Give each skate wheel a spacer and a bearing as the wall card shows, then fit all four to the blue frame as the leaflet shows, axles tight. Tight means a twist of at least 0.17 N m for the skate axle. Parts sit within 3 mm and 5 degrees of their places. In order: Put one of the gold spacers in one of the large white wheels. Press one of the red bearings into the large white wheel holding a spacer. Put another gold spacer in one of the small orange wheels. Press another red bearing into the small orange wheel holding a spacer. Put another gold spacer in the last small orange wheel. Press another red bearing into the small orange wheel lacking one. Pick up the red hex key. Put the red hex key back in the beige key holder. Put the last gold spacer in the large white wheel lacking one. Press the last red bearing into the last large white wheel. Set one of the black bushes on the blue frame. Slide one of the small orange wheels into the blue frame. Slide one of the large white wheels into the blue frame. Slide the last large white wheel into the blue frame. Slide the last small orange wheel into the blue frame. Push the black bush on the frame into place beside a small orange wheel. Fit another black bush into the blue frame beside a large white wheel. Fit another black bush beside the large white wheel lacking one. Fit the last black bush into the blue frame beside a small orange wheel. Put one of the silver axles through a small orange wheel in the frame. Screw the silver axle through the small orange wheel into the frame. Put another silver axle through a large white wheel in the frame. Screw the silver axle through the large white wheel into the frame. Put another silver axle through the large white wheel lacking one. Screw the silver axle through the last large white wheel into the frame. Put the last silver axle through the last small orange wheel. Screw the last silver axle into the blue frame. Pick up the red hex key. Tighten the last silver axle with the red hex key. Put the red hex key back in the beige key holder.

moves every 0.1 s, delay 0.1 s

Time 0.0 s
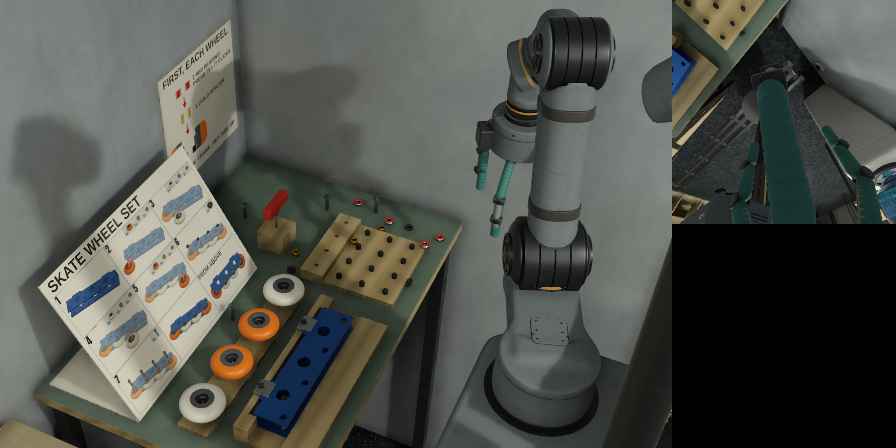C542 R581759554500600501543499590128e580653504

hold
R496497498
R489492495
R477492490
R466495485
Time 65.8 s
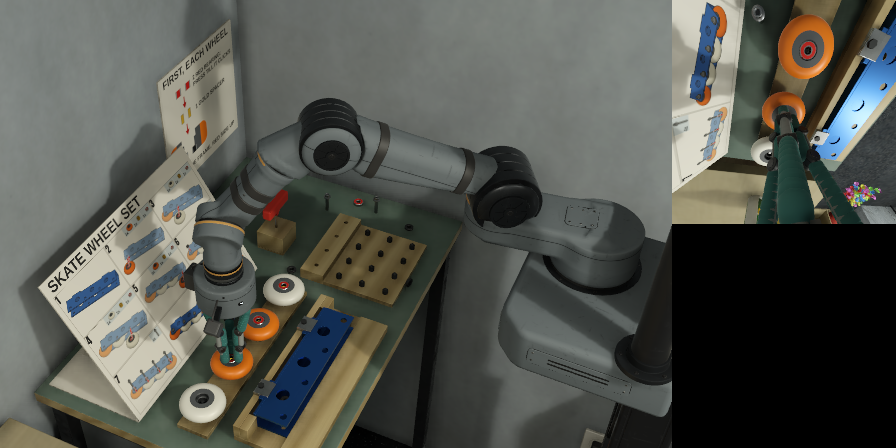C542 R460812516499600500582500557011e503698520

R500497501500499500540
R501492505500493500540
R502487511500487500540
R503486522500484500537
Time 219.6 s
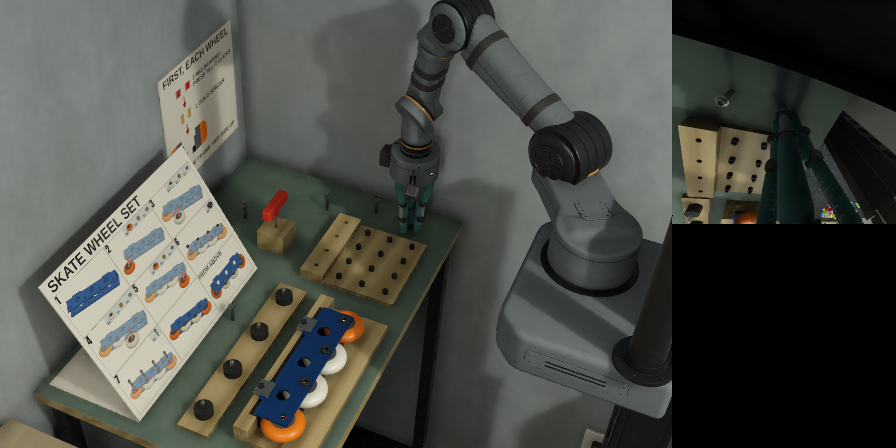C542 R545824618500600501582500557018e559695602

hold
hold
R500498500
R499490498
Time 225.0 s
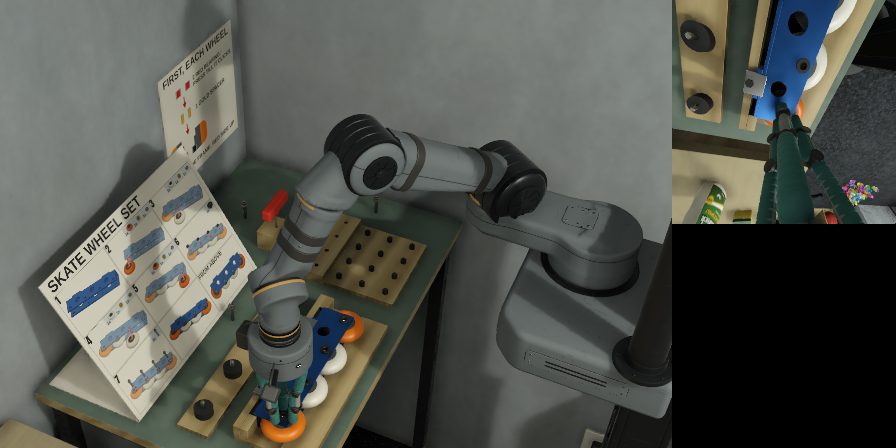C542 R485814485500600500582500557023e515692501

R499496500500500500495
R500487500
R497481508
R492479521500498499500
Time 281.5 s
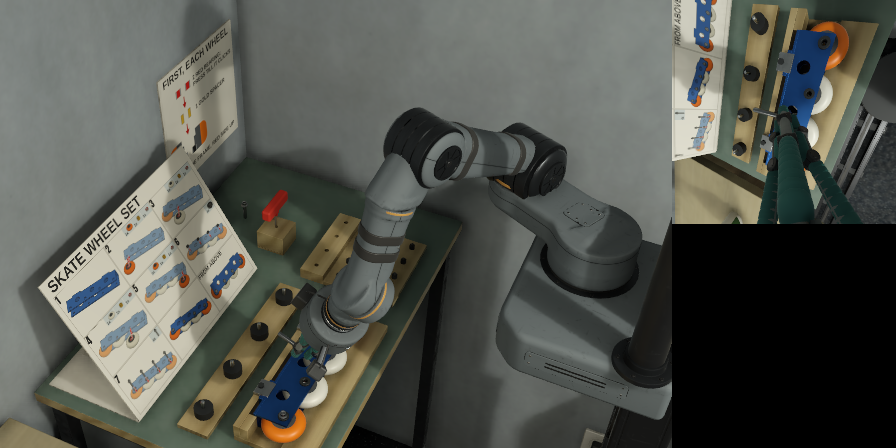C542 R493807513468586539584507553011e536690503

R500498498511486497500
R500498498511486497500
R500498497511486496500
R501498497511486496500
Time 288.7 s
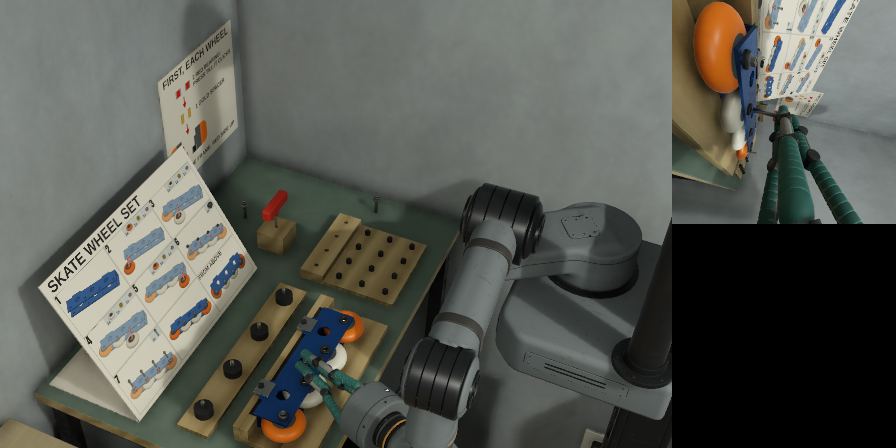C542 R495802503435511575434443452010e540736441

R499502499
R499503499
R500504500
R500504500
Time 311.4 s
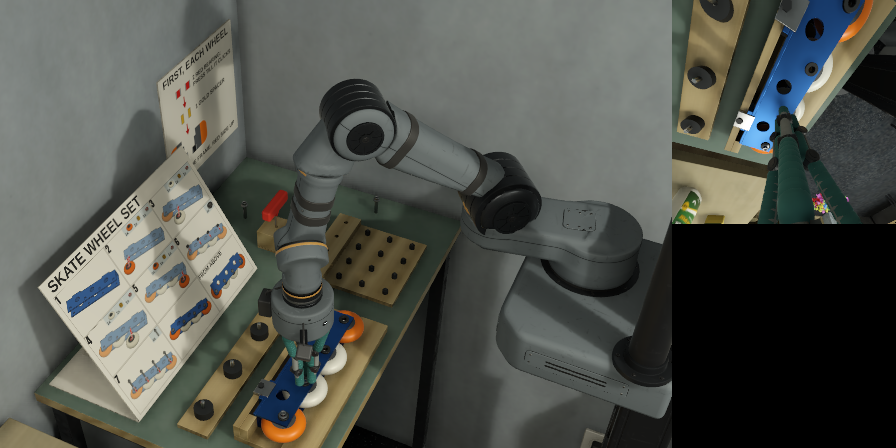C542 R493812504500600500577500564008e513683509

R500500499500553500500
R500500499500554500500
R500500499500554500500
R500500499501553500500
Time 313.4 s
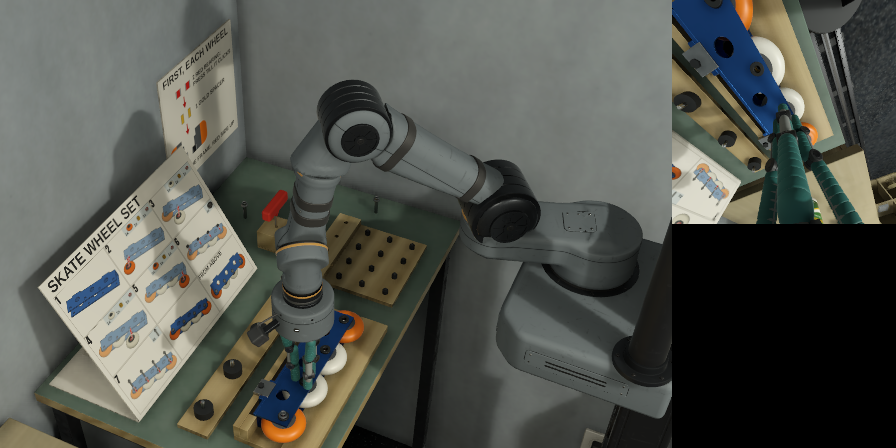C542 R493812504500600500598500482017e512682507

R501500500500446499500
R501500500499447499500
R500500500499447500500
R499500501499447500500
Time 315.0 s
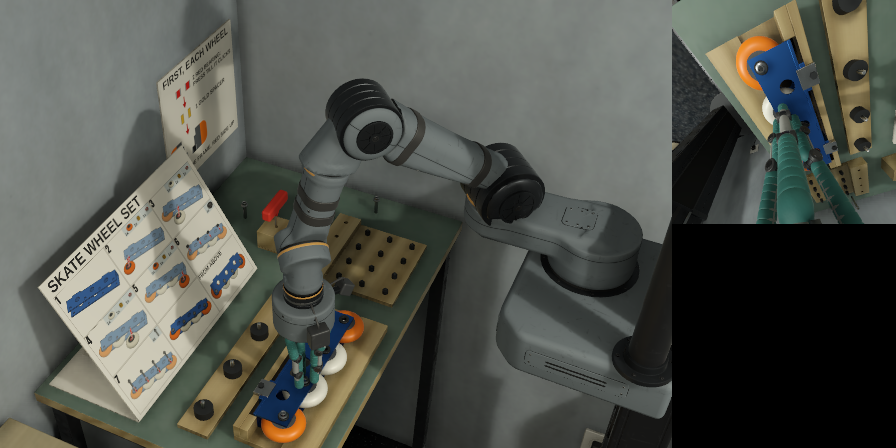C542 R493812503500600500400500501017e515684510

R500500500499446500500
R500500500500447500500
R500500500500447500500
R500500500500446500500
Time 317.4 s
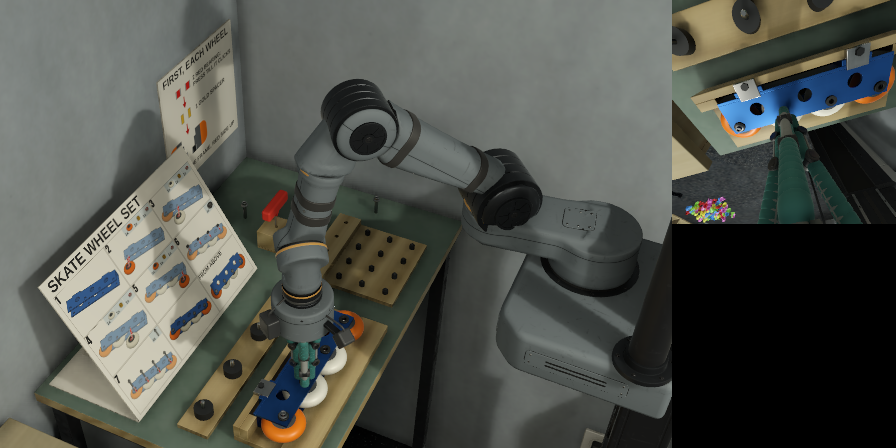C542 R493812504500600500507500600007e513683509

R500500499501553500500
R500500499500553501500
R500500500500554501500
R500500500500554500500
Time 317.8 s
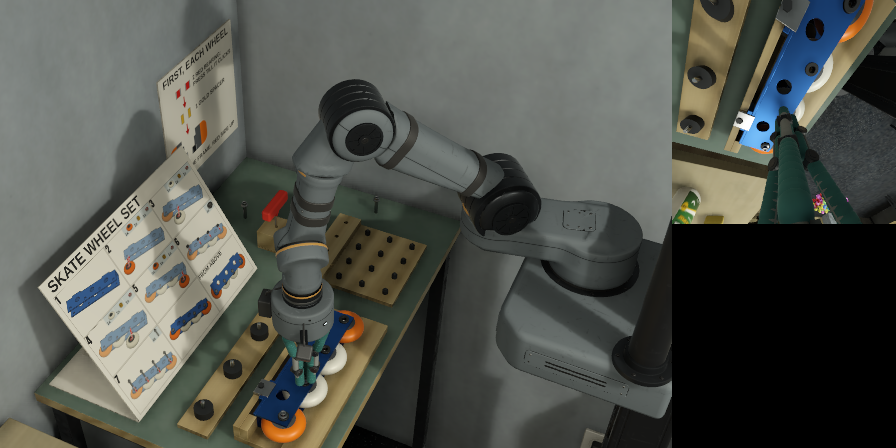C542 R493812504500600500577500564007e513683508

R500500499500554500500
R500500499501553500500
R500500499501554500500
R500500499500554500500
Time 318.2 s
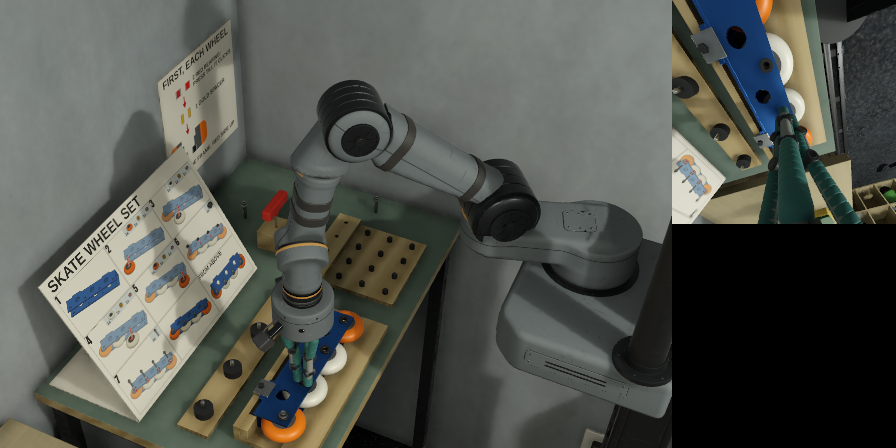C542 R493812504500600500599500488007e512682507

R501500499500553500500
R500500499500553500500
R500500499500550500500
R501500499500531500500
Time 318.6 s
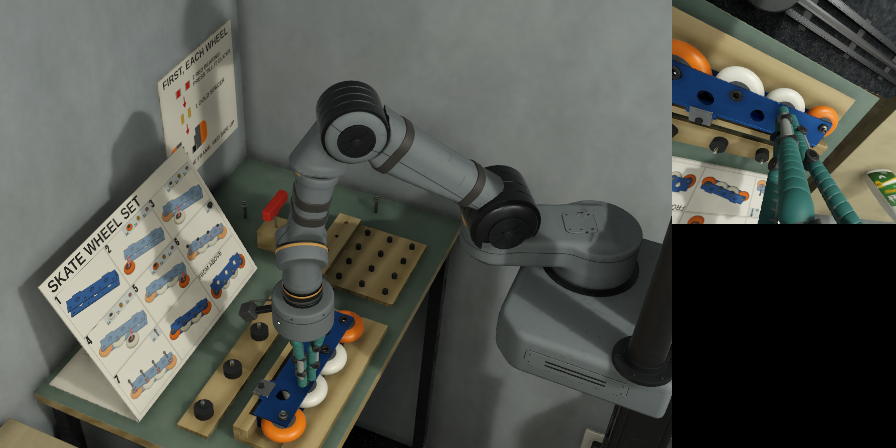C542 R493812504500600500561500421007e511682506

R501500499500511500500
hold
hold
R500500499500499499510
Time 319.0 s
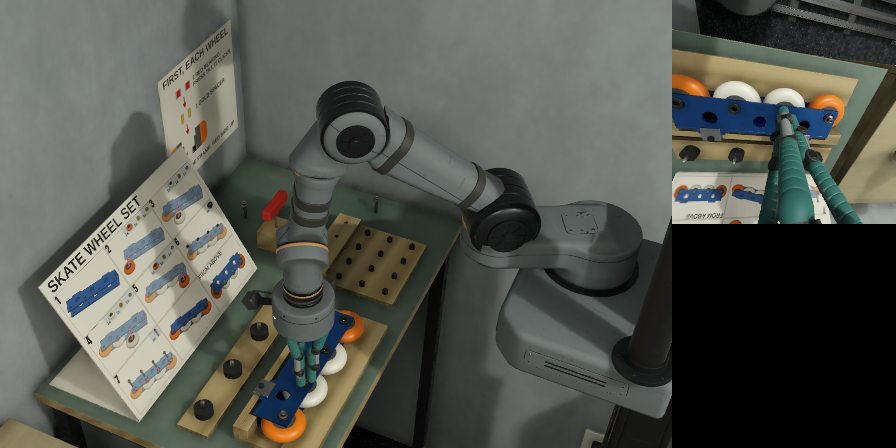C542 R493812504500600500545500411007e511682506

R500500499500495499500
R501500499500477500500
R500501500500459501500
R499501501499451500500
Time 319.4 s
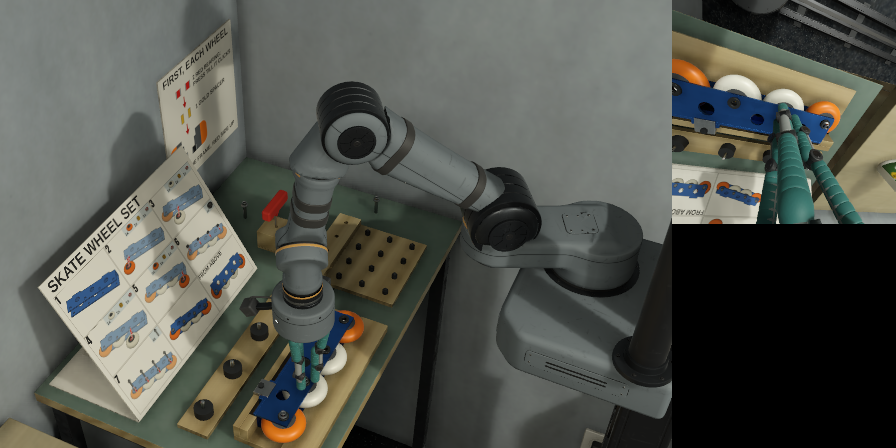C542 R493812503500600500564500423017e511682506

R500500501499449499500
R500500500500448500500
R500500500500448500500
R500500500499449500500e503502506
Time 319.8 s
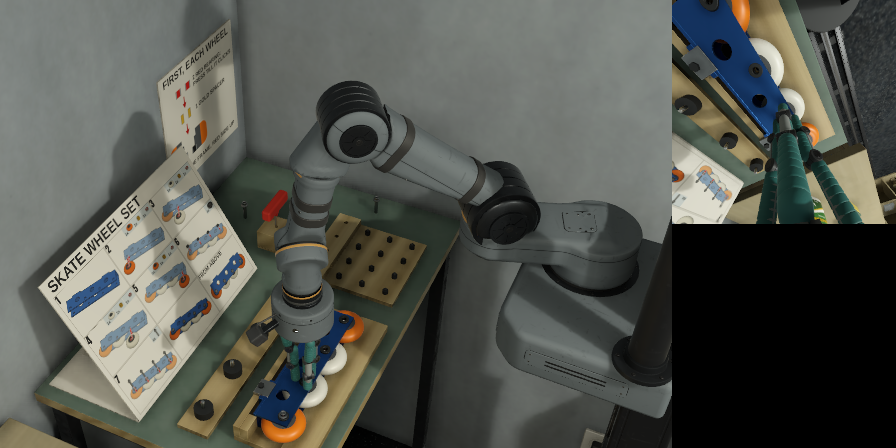C542 R493812503500600500599500489017e511682507

R500500500499449500500
R500500501499449500500
R500500500500449500500
R500500499500448500500
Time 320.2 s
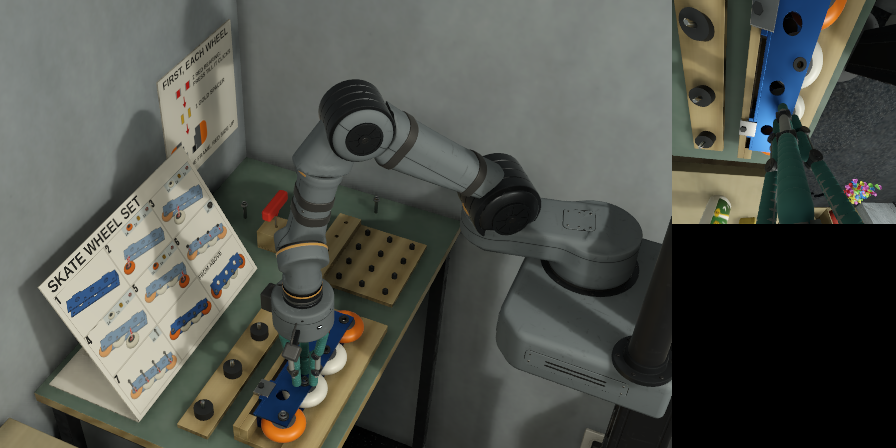C542 R493812504500600500579500561017e512683508

R500500500500448500500
R500500501499449499500
R500500500499449499500
R500500500500449500500
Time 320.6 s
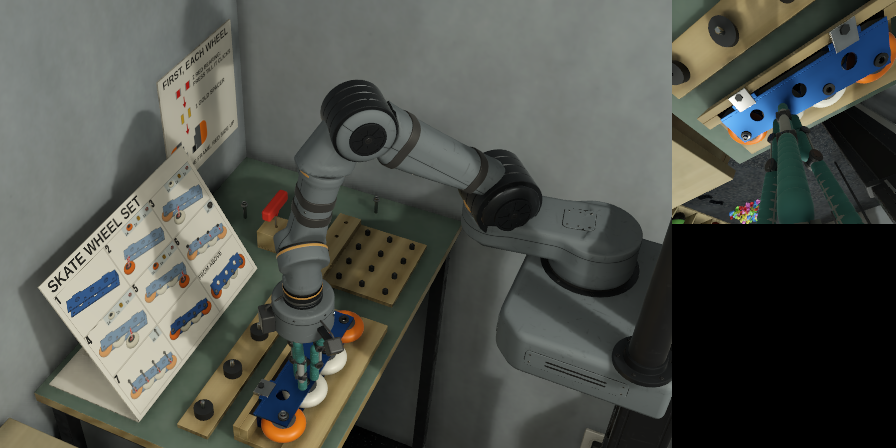C542 R493812504500600500523500597017e513683509

R500500500500448500500
R500500500499448500500
R500500500499449500500
R500500500500449500500
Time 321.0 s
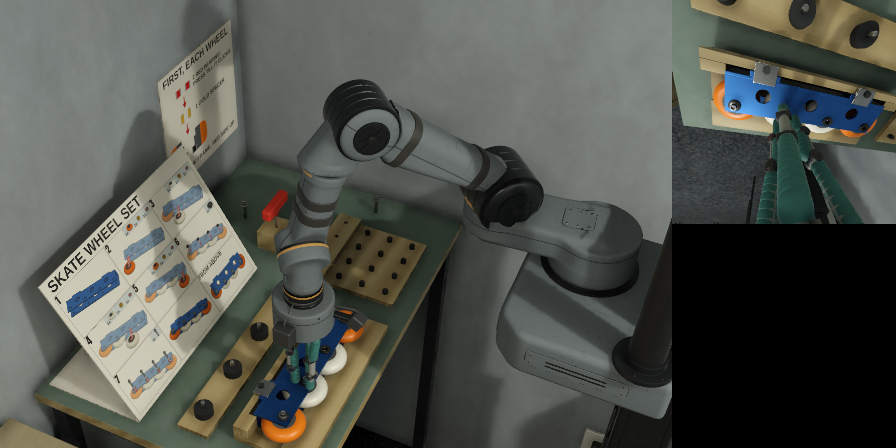C542 R493812504500600500440500580017e514684510

R500500500500449500500
R500500500500449500500
R500500500500452499496
R500500500500468499500
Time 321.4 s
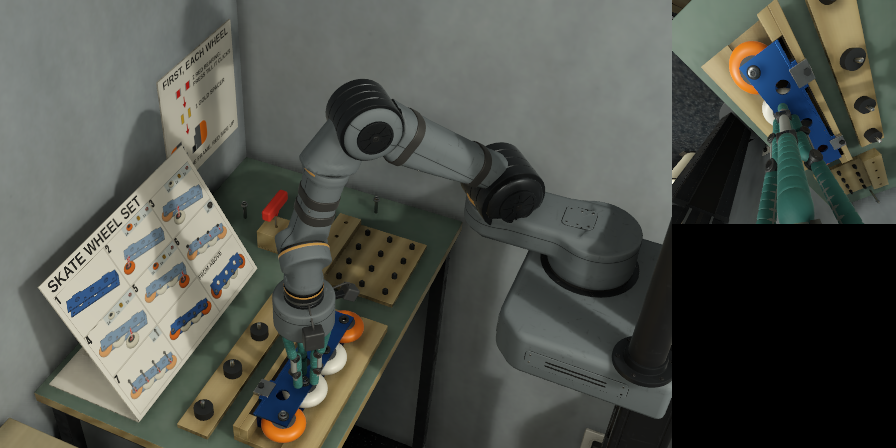C542 R493812504499600500401499516017e515684511

R500500500500489500484
R500500500500517500500
R500500500500540500500
R500500500500551500500
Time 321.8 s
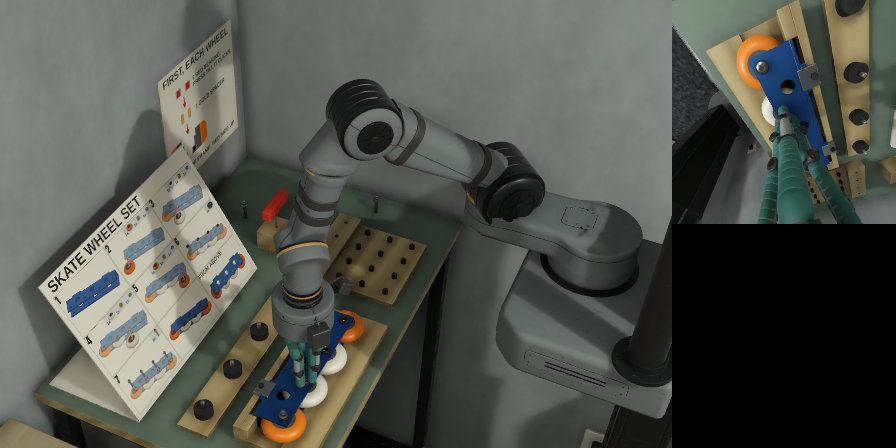C542 R493812504500600500401500516009e515684511

R500500500500553500500
R500500500500552500500
R500500500501552500500
R500500500501552500500
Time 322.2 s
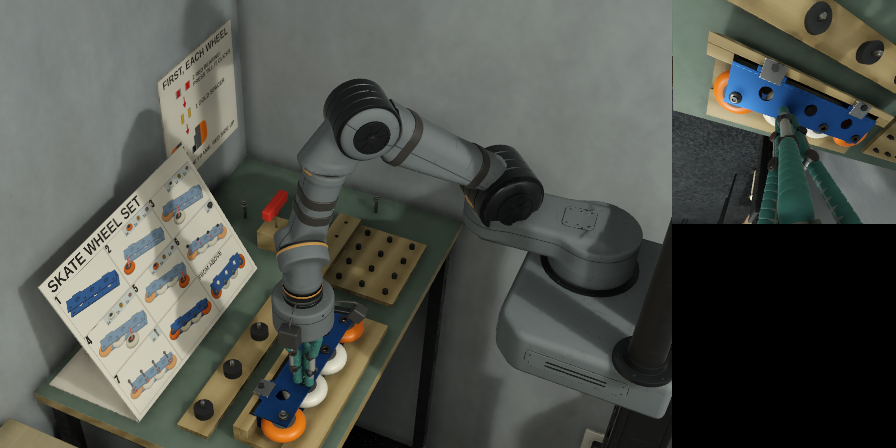C542 R493812504500600500442500581007e514684510

R500500500500552500500
R500500500500552500500
R500500499500552500500
R500500499500552501500
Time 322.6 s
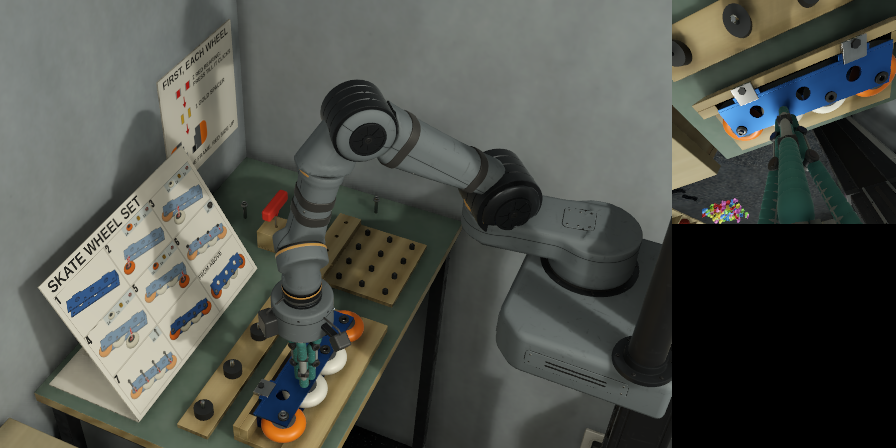C542 R493812504500600500516500599007e513683509

R500500499500551500500
R500500499500551500500
R500500499501552500500
R500500499501552500500
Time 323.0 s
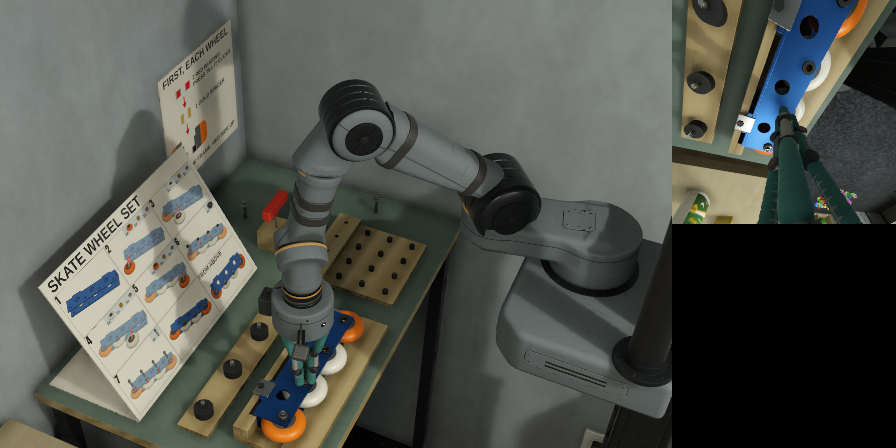C542 R493812504500600500581500559007e512683509

R500500499500552500500
R500500499500552500500
R500500499500552500500
R500500499501552500500
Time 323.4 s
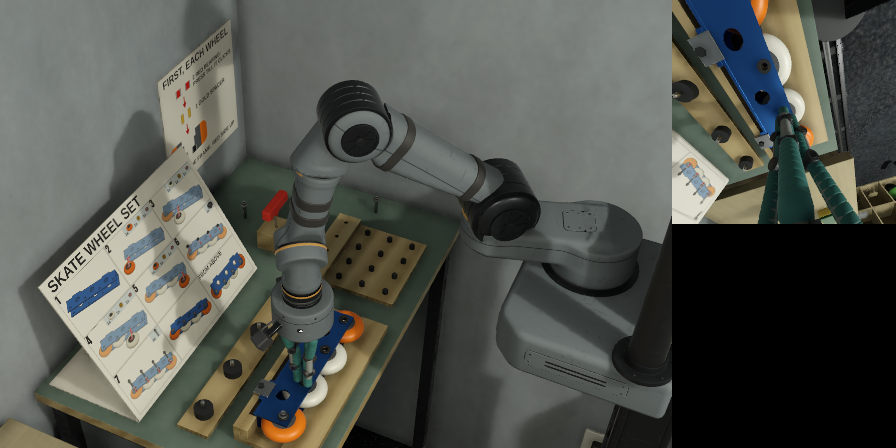C542 R493812504500600500599500485007e512683507

R500500499501552500500
R500500499500552500500
R500500499500548500500
R500500499500531500500
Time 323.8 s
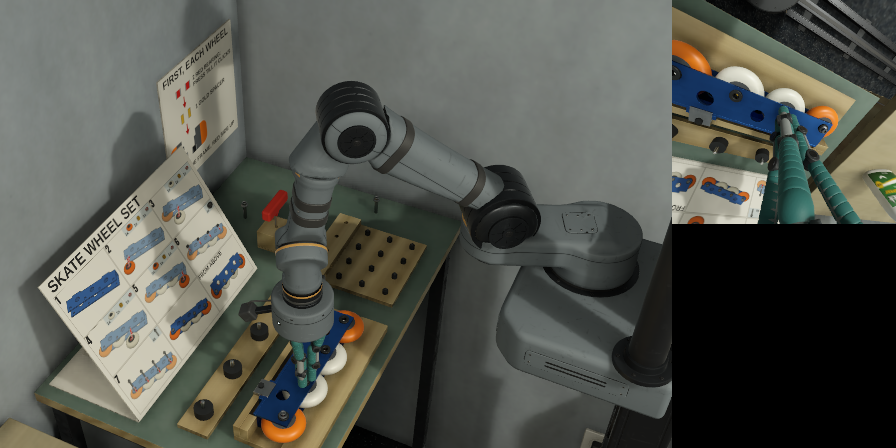C542 R493812504500600500561500421008e511682507

R500500499500512500500
hold
hold
R500500499500500500512
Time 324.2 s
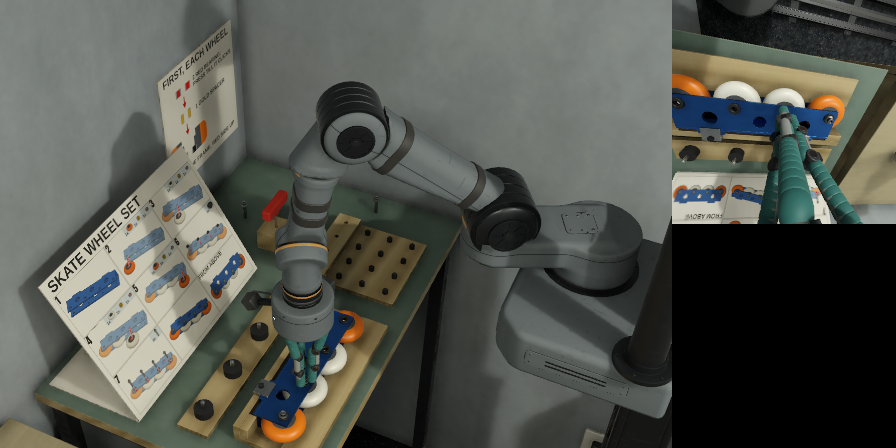C542 R493812504500600500545500411009e511682506

hold
hold
R500501500
R500499501500499500503
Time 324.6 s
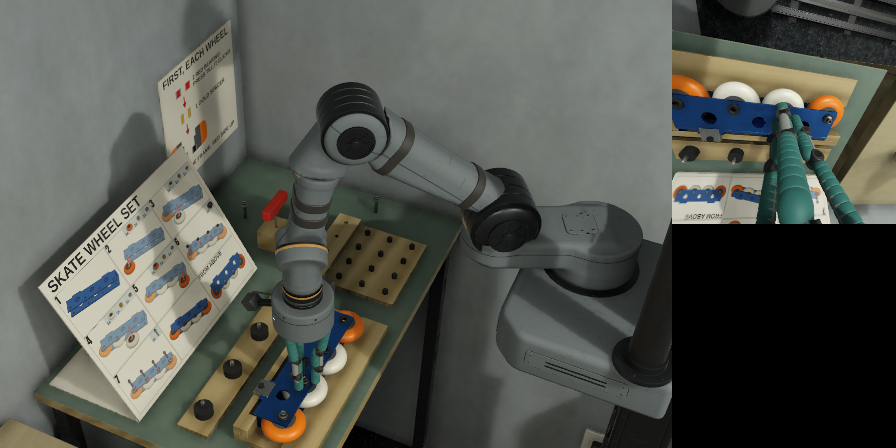C542 R493812503500600500545500411021e511682506

R501489501
R500479503
R495475516501498501500
R490476532501496502500
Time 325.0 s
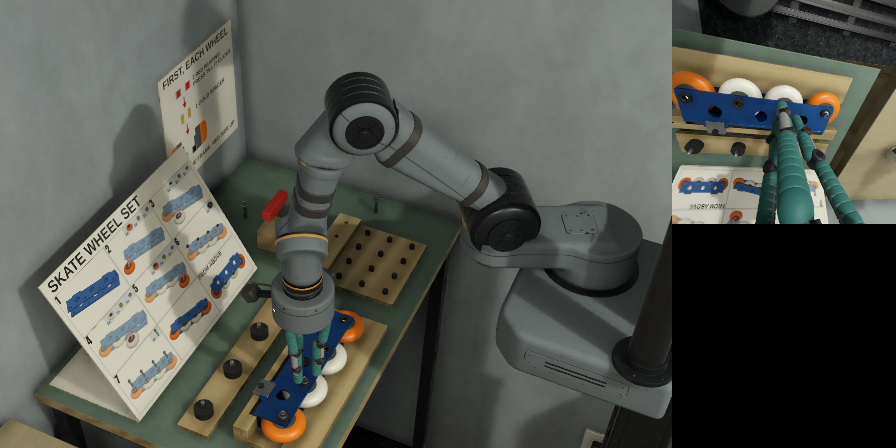C542 R493806505500600500546500411024e514679507

R487483544501496502500
R485489549502496501500
R484493550502495501500
R484494550502495502500
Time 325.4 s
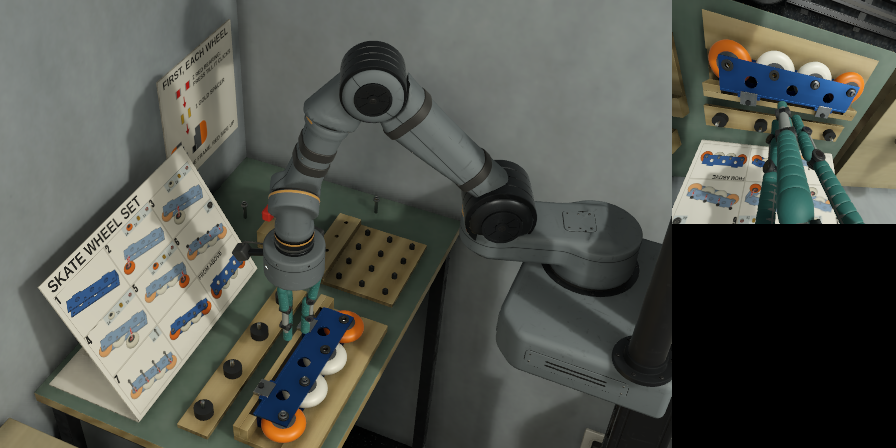C542 R488800521497600502551503414024e518674519

R485495551502495502500
R485494551502495502500
R485494550502496503500
R485494550502496503500
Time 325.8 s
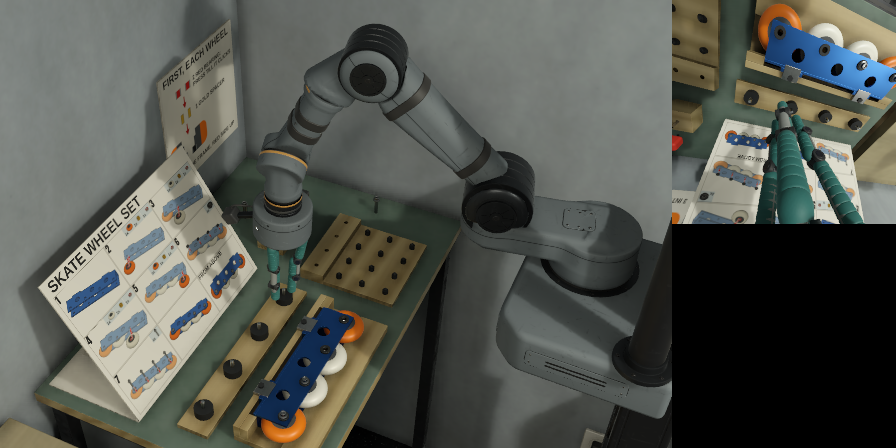C542 R481797543495600504557506418024e519675533

R485494550503496502500
R484494551503495502500
R485494551502495502500
R485494551502496503500
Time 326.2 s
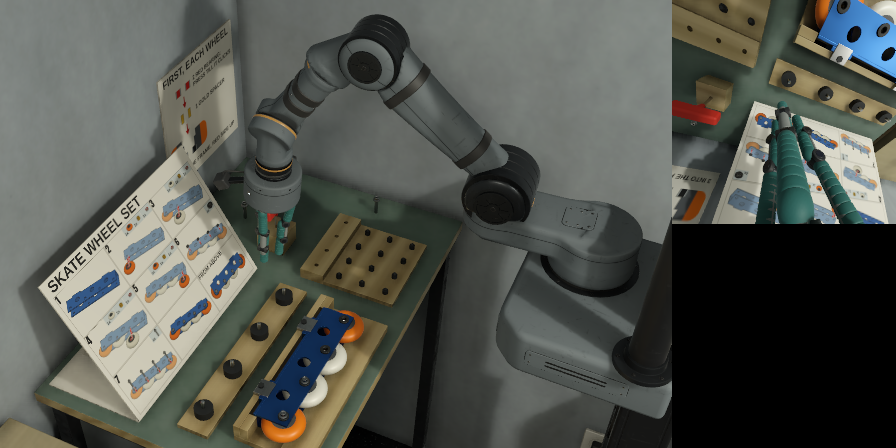C542 R474794568491599507563511423024e520678546

R485495551503496503500
R485497551503495502500
R484499551503495502500
R484501551502496503500
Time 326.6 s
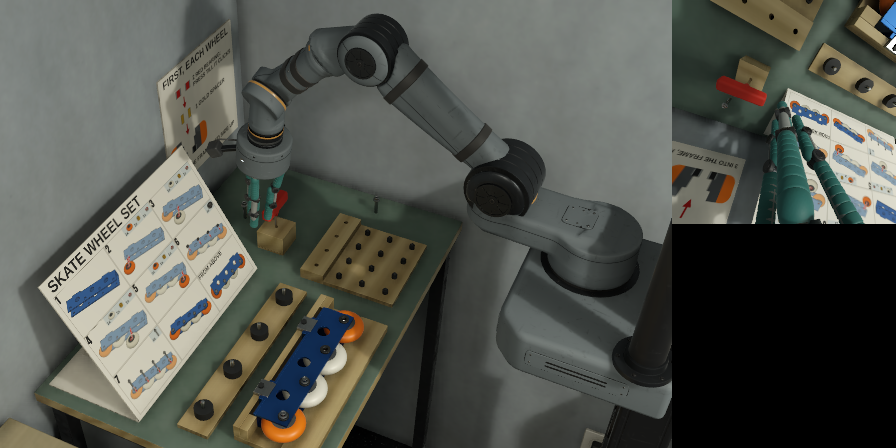C542 R467792590488599509568515428024e520685559

R485504552502496503500
R485508551503496503500
R485514547503495503500
R485519542503495502500
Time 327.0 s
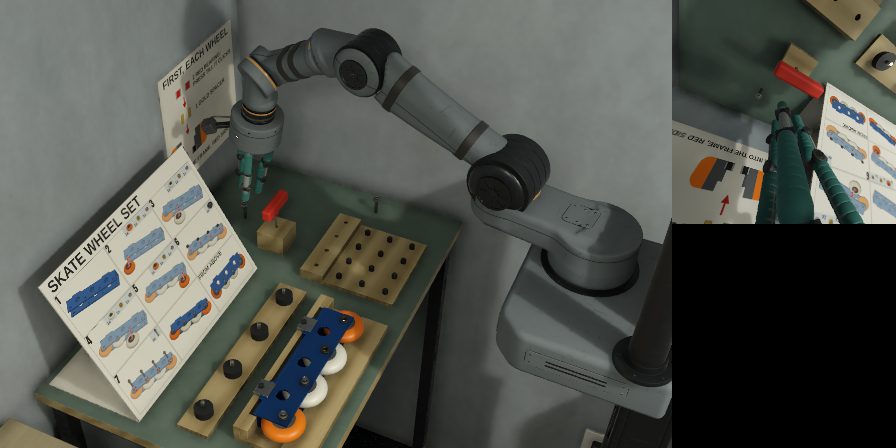C542 R461794612484598511572519433024e518698572

R488525534503496503500
R490531525504496503500
R493528516504496503500
R494522507503495502500
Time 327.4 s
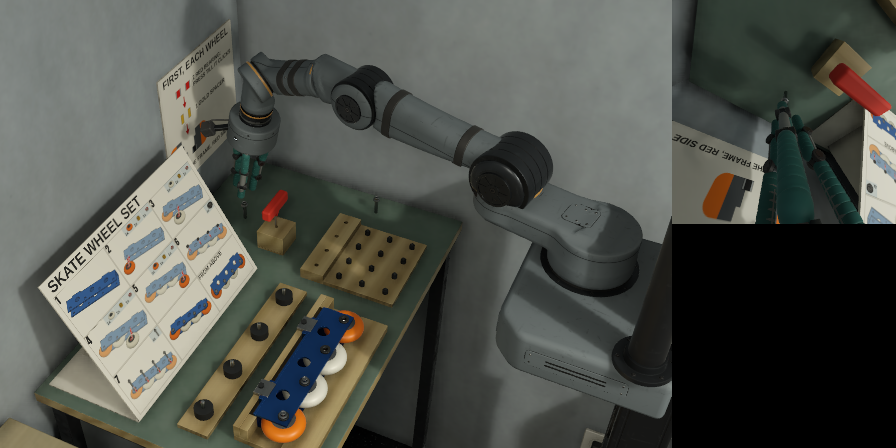C542 R458806625482597514576523439024e518720580

R496512503502497502500
hold
R499500501501500501500
R499500500
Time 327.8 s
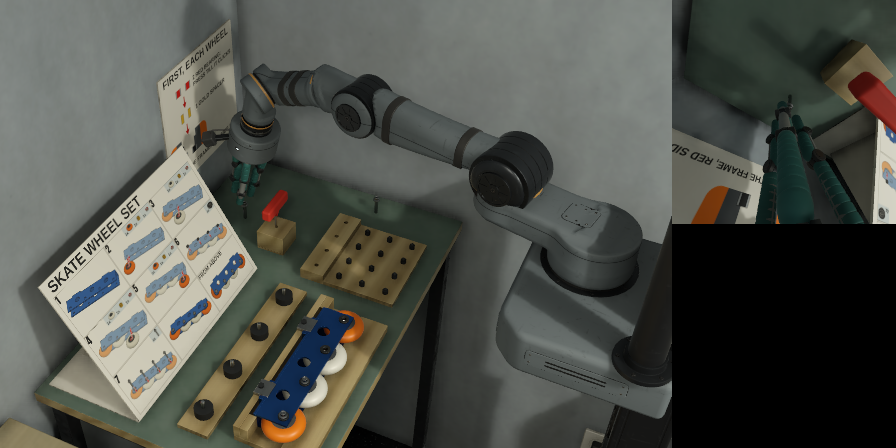C542 R457810626479597515577526442024e518725581

hold
hold
R500502499
R500505499
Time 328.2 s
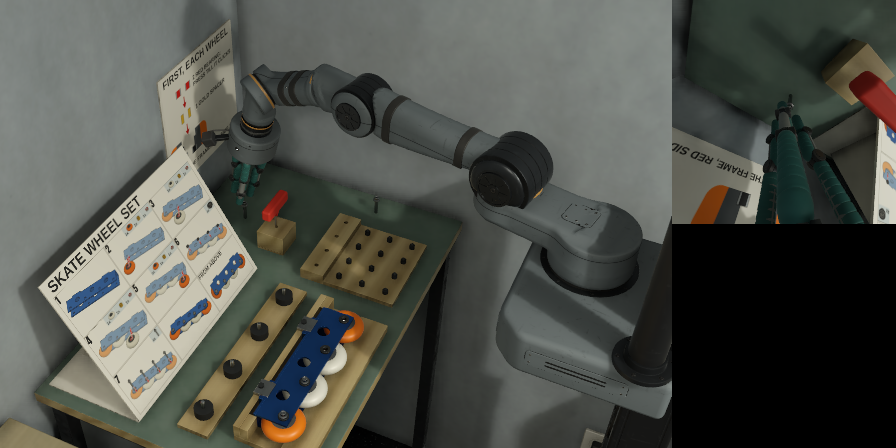C542 R456810626479596516577526442024e518725580

R499506500
R499506500
R499506500
R500506500
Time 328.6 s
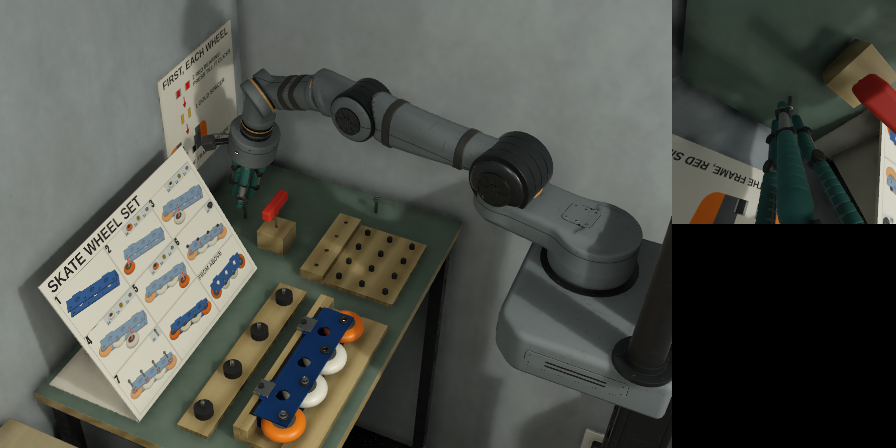C542 R456813626479597516577526442024e518727580

R500504500
R499502500
R500502500
R500502500
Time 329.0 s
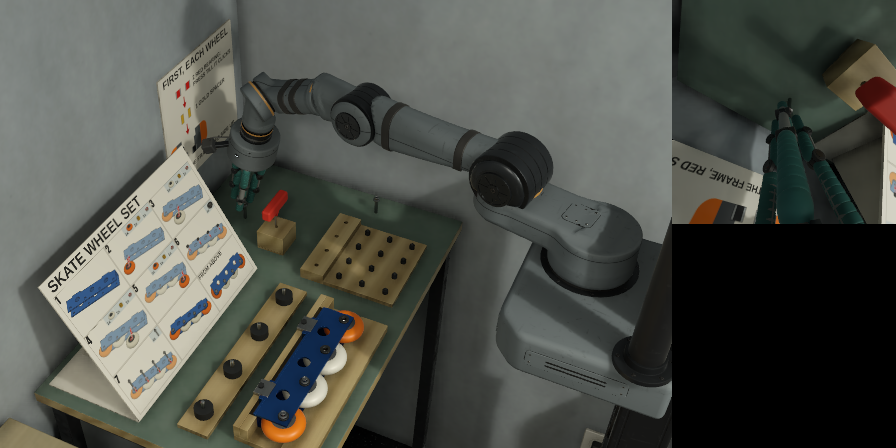C542 R456814626479596516577526442024e518729580

hold
hold
R500500500500500500485
hold
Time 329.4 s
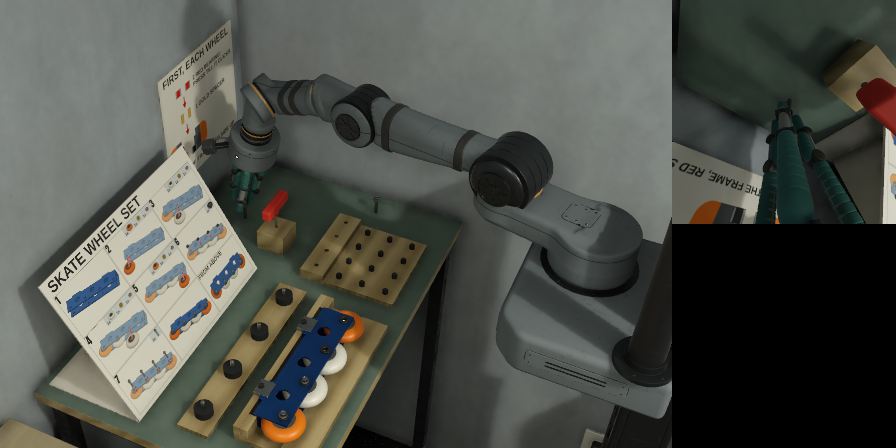C542 R456815626479597516577526442024e518730580

hold
hold
hold
hold
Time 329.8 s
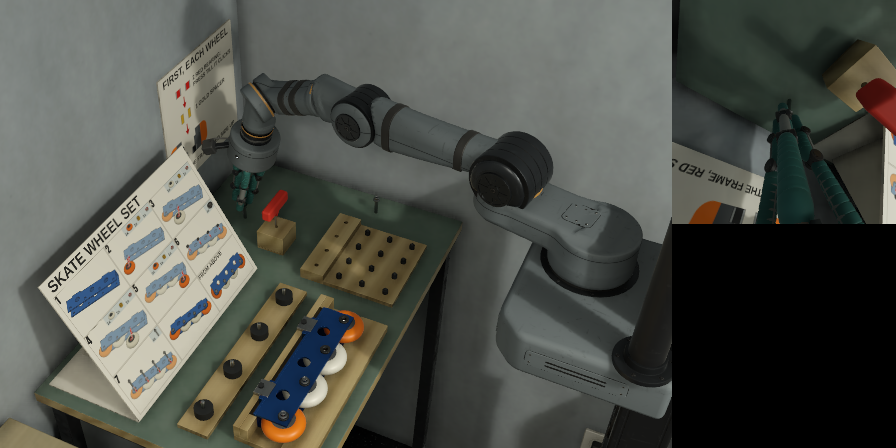C542 R456815626479597516577526442018e518730580

hold
hold
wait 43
R500499500
R500498500
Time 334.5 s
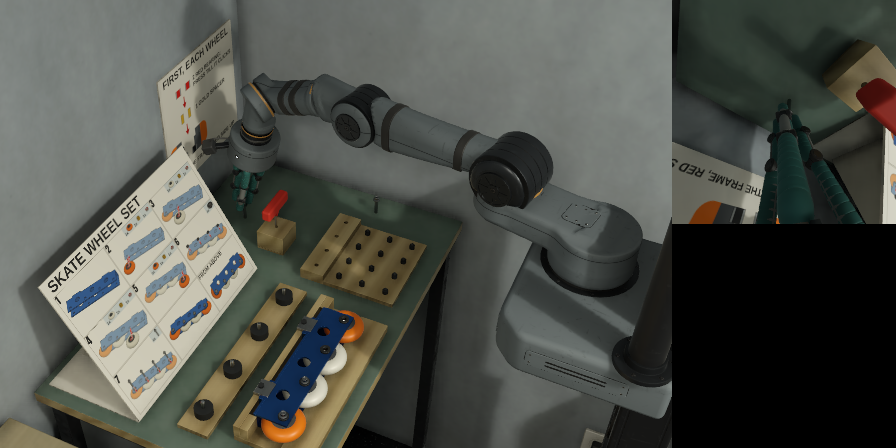C542 R456815626479597516577526442018e518730580

R500496500
R500494500
hold
R500498500
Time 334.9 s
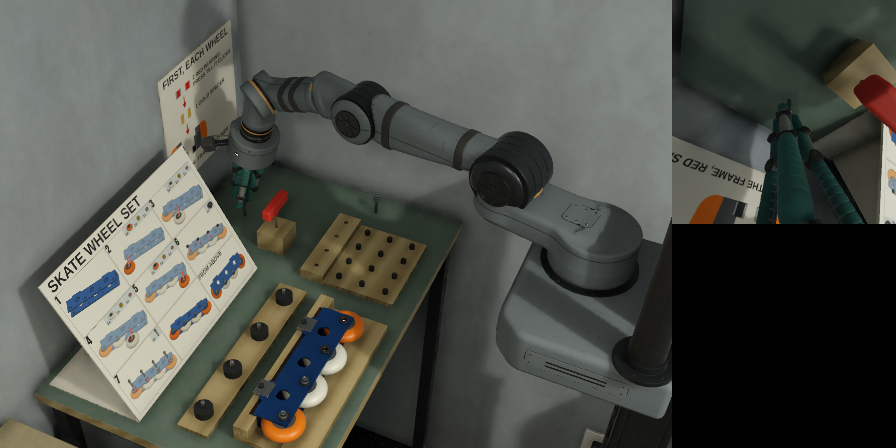C542 R456813626479596516577526442018e518728580

hold
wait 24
R500490500
R500478500
R502465499
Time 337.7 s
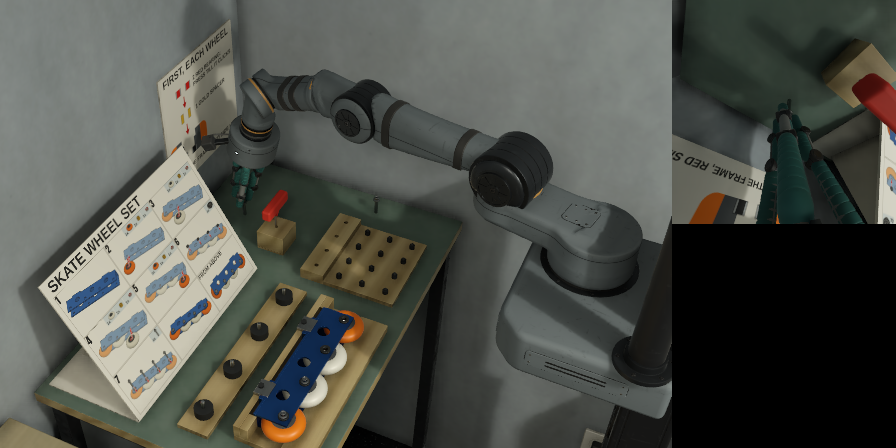C542 R456811626479596516577526442018e518726580

R503457496500501499500
R507456487499504499500e507452494
R512462475499506499500e510443487
R517471465500506499500e512442479
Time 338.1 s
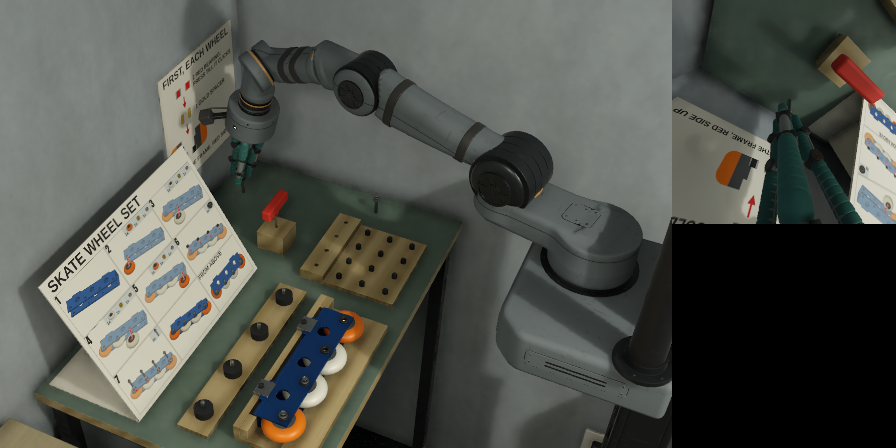C542 R457794624479596516576526440018e519709579

R520479457499506499500e512449474
R521487453499507499500e510458472
R521494453499507498500
R521498453499506498500
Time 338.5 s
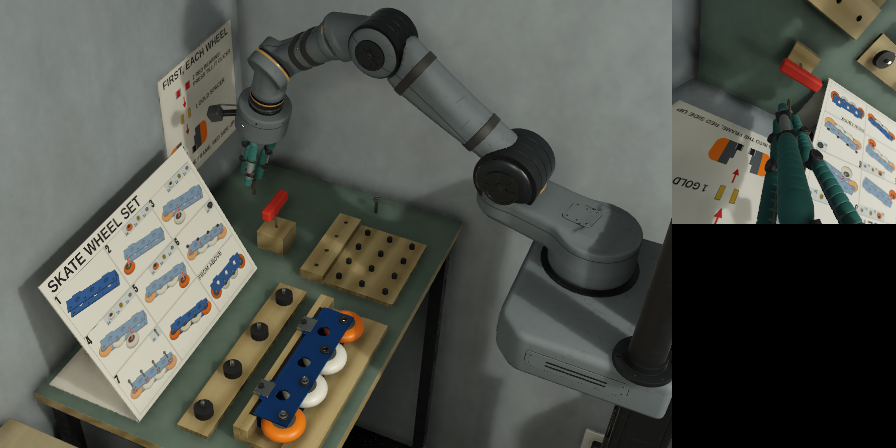C542 R465784607480596518569527433018e525686568

R521500452499506498500
R521501452499507499500
R520502452500507499500
R520503452500506498500
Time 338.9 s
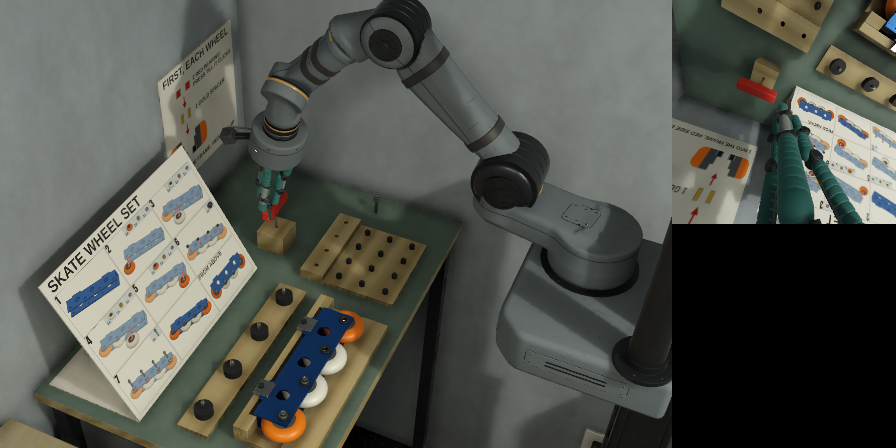C542 R474784587482597519563526427018e528675555

R520503453499506498500
R521504453499507499500
R521504453500507500500
R520503453500507499500
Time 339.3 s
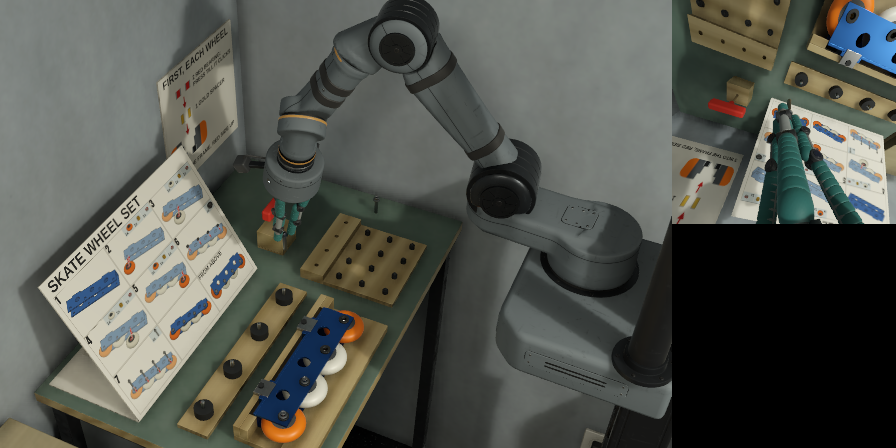C542 R483785566485597520556525421018e530668542

R519503456500507499500
R514504467500505499500e498495468
R509503479499503499500e497498470
R507503484500503499500e499499475
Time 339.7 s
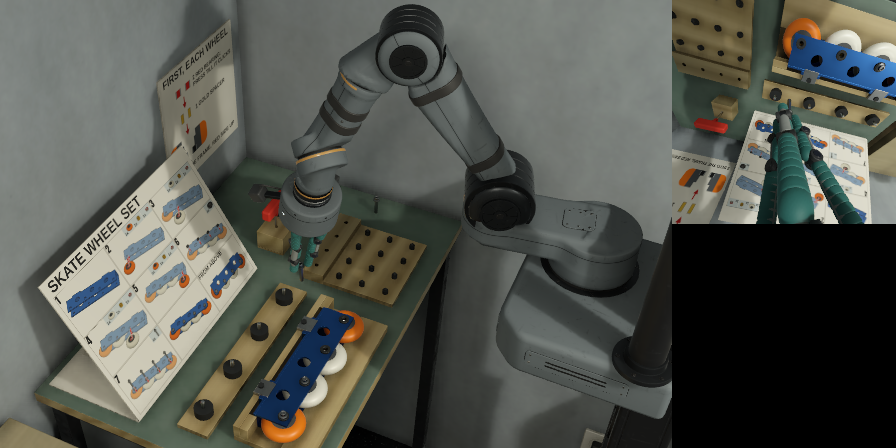C542 R490786548487597522549526417018e531665527

R507502485501502500500e501500477
R507501486501502500500e502501478
R507501486500502500500e504501480
R508504481500503500500e504504475
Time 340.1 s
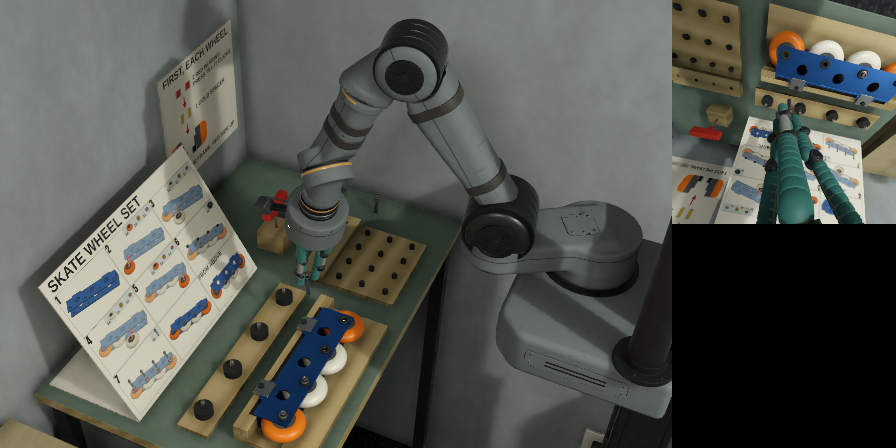C542 R493788541488597522546525415018e531665518

R510508476501504500500e505508469
R512509473501504500500e509511467
R512513473501505500500e511516467
R511519475501506500500e511523469
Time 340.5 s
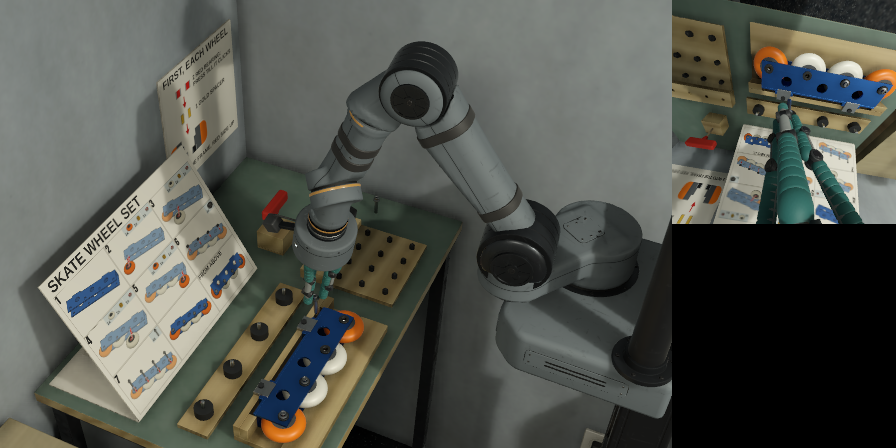C542 R497791532489597522542525413018e534668506

R510522481501506500500e512527475
R506520489501505500500e509525484
R503514496501504500500e506518491
R500507500
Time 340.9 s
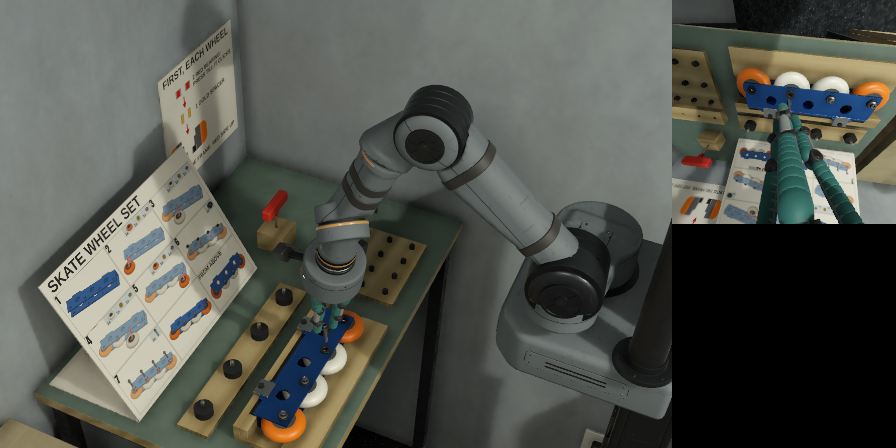C542 R501799523491597524535525410018e538678496

hold
hold
hold
hold
hold
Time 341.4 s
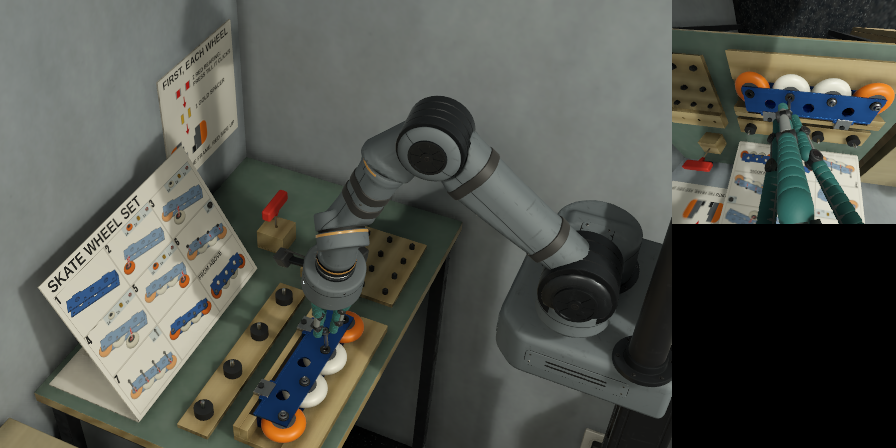C542 R501801523491597524533526409018e539680495

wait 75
R499500500499496503500
R499501500498490505500
R500501500499486504500
R500501500500486502500e511501503
